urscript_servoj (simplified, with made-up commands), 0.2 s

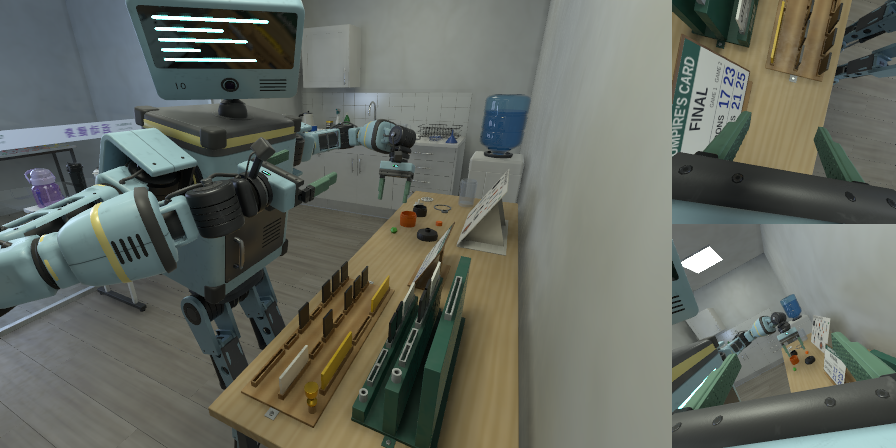R joints 71 79 -53 138 -3 24 -67, 323 -134 487, 16 98 11, 96 -13 -25, 110. L joints 85 88 -69 116 -70 86 -61, 341 390 273, 0 -35 -94, -100 0 0, 77. Torso joints 505. Base. Camera 660 -675 632, -42 82 -38, 89 45 -1
right: servoj([1.2342, 1.3838, -0.9164, 2.4006, -0.0470, 0.4176, -1.1693])
right: rq_move(0)
left: servoj([1.4816, 1.5287, -1.1993, 2.0316, -1.2275, 1.4926, -1.0694])
left: rq_move(77)
set_torso([0.505])
set_base([0.000, 0.000, 0.0000])

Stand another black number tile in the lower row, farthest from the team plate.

right: servoj([1.2220, 1.3138, -0.9472, 2.3864, -0.2859, 0.5572, -1.0491])
left: servoj([1.4828, 1.5300, -1.1981, 2.0327, -1.2264, 1.4929, -1.0693])
set_base([0.000, 0.000, 0.0001])
